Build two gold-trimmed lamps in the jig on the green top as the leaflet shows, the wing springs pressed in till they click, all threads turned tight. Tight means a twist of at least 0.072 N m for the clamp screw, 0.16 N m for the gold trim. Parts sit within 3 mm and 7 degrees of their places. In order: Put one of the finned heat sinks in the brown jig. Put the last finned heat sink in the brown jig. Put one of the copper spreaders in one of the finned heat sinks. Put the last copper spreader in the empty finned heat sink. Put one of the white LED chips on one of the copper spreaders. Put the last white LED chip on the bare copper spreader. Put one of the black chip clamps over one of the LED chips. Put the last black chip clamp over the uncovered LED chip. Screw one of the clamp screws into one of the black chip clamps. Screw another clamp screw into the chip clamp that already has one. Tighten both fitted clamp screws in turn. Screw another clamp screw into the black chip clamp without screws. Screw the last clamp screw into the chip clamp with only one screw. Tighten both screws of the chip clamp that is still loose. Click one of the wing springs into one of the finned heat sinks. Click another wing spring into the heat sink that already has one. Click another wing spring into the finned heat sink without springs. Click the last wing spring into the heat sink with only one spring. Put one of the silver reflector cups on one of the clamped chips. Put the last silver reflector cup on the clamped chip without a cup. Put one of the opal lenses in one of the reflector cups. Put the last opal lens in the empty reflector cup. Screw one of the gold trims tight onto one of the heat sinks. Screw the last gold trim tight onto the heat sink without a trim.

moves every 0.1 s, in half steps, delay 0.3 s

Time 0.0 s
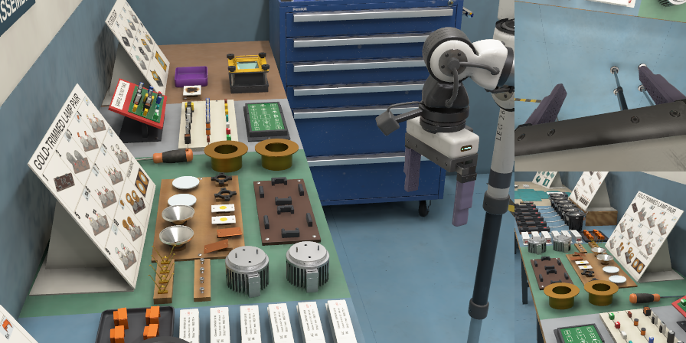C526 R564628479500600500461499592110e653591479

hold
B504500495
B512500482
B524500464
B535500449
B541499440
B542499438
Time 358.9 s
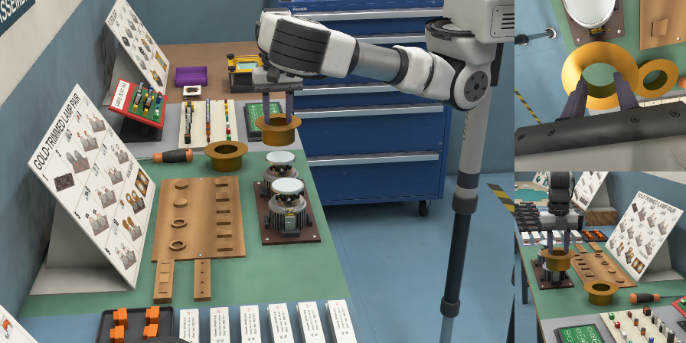C526 R509649623501600501405501470040e520580531

R504480415499392498500e563492429
R504484413497392499500e563504429
R504488413497390499500e568498435
R504492413499390498500e576492438
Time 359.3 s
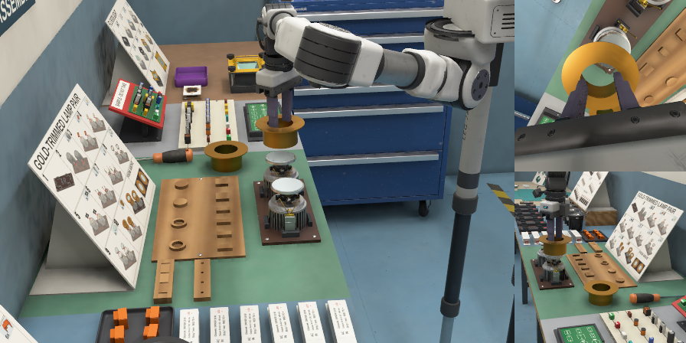C526 R510644605501600501456501410040e532579515

R504494413500390500500e575508441
R504500413498390501500e577506447
R502508416497390499500e579490457
R504518424499390498500e571488469
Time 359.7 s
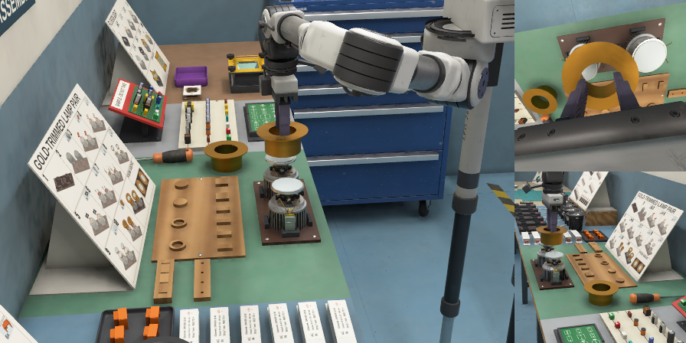C526 R511642587501600501534501406040e547580501

R504524439499392498500e553514470
R502526460499392498500e532510484
R500524480499398498500e518490496
R499514494498434501500e508482503
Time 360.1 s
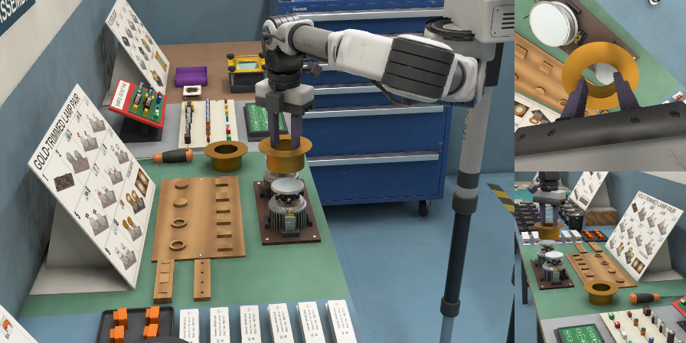C526 R512644570501600501592500460040e562580493

hold
R500500500500496500500
hold
R500498500
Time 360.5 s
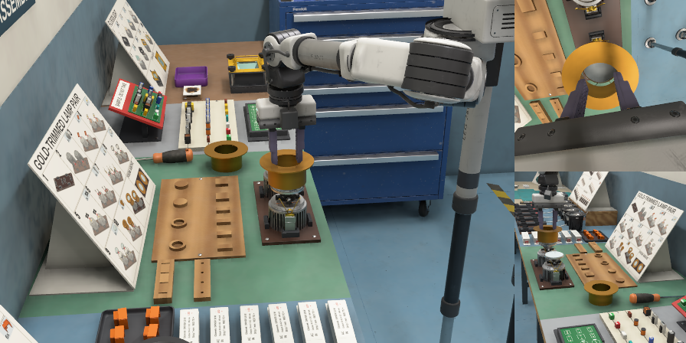C526 R512648566500600501598500517040e565579492

hold
hold
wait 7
R502504499500486500500
R502508499500474500500
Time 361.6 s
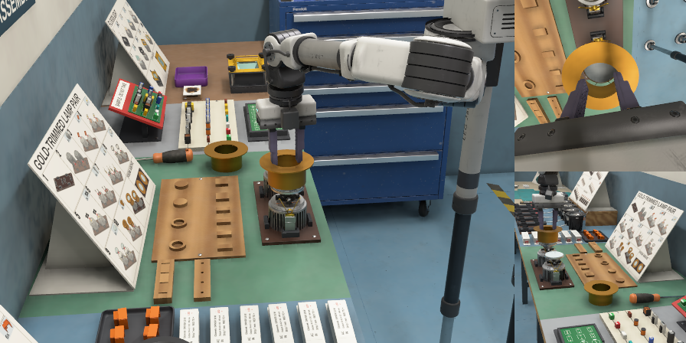C526 R512648566501600501598499518040e565579492

R502512499500480500500
R501518502500492500500
R500538500
R500552500
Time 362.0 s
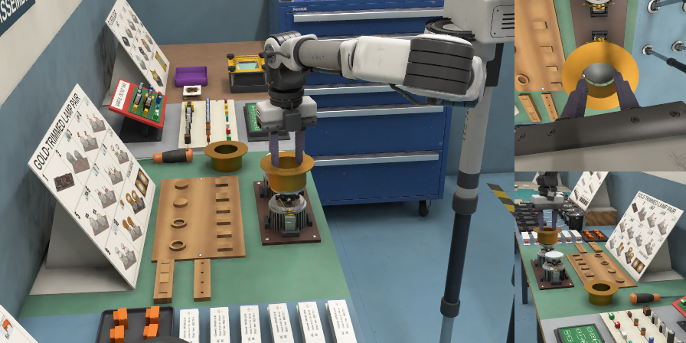C526 R512650566500600502595499530040e565578493

R500542500
R500522500
R500510500
R500506500
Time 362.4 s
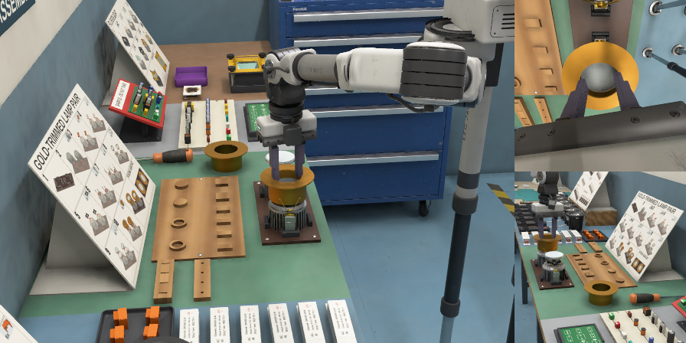C526 R512659566501600501595499530040e563581492

hold
hold
hold
hold
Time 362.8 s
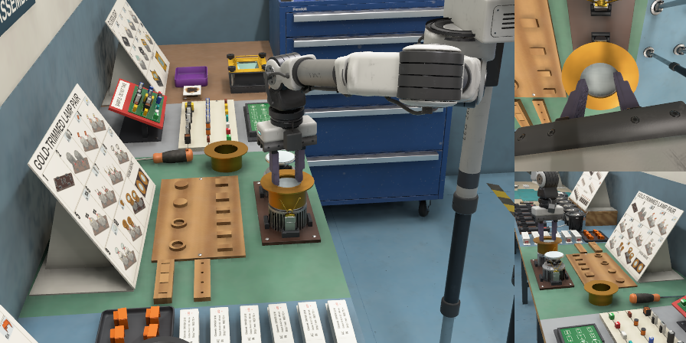C526 R512660566500600501595500530040e562581493

R501504497502546499500
R501504497502592499500e501532488
R501504497502614499500
R499504498502616499500
R499504498502616499500
R501504497502616499500
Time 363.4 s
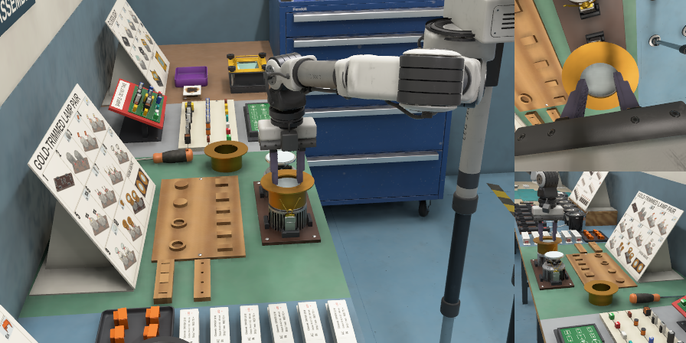C526 R512660566500600501598500478040e562586491

R501504497502614499500
R501504497500614500500e500532491
R499504498502616499500
R499504498502616499500
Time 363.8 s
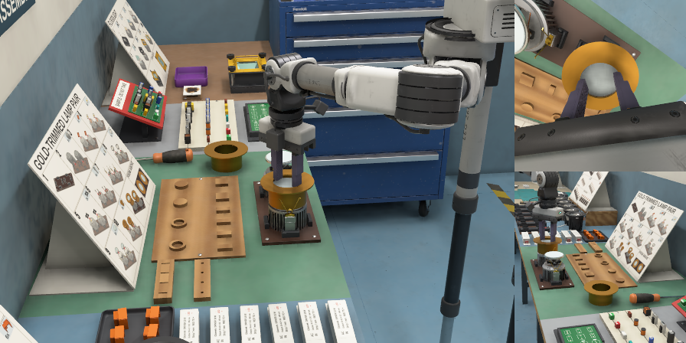C526 R512660566500600501558501418040e561590490

R499504498502616499500
R499504498503616501500
R499504498503616501500
R499504498503614501500
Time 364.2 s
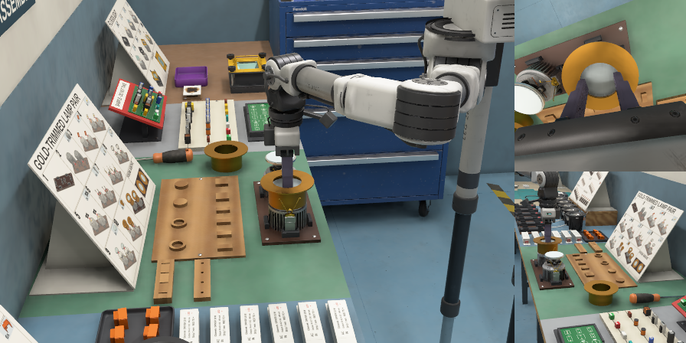C526 R512660566501600501468501405040e561595489

R499504498502614499500
R499504498502616499500e497526499
R499504498503616501500
R499502498503616501500
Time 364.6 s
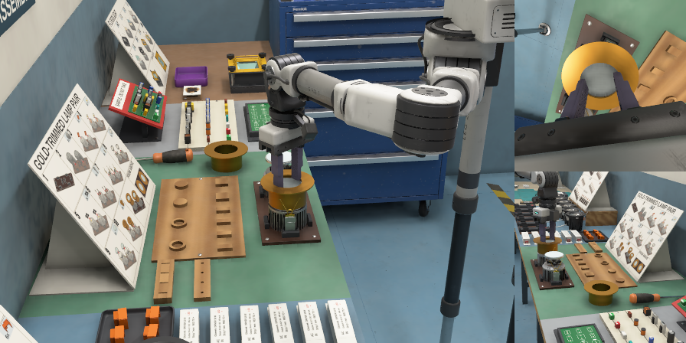C526 R512660566500600501413501450040e561599489

R499502498502616499500
R499502498500616500500
R500502500503614501500
R499502498503614501500
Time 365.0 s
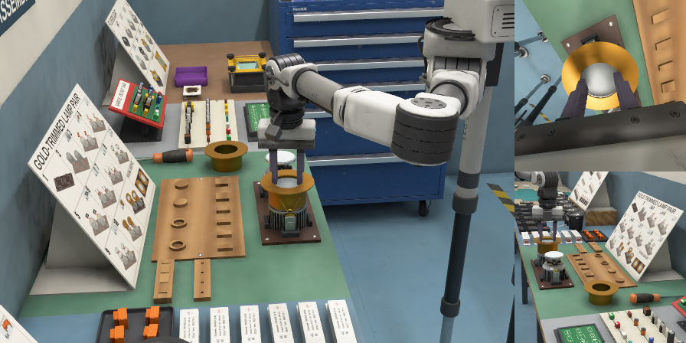C526 R512660566500600501405500532040e560602489

R500502500502616499500e496522502
R500502500500616500500
R500502500503616501500
R499502498503614501500
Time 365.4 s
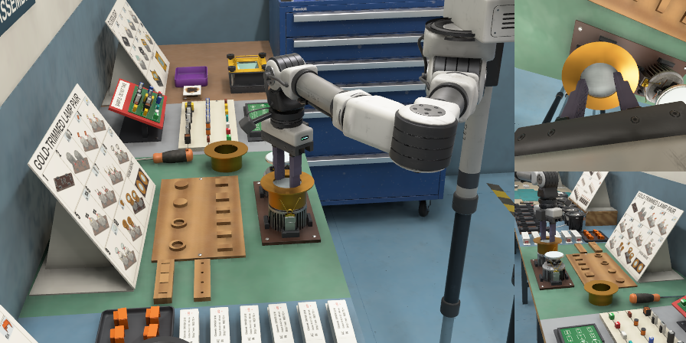C526 R512660566501600501470499595040e560606489

R500502500502614499500
R500502500500606500493
R500500500502568499500
R499498498502526499500
